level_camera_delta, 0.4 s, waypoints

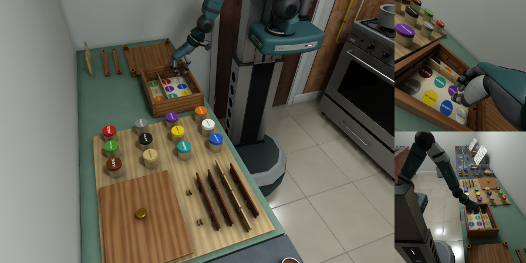R -69 647 1067, 0 100 0, -97 0 -23, 15, tips 15 32 124, 24 62 125, 7 62 125. Base. Camera 767, 0 70 72, 100 -1 0

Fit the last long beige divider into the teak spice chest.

R500500498500500500501t500500500i500500500 B548500504
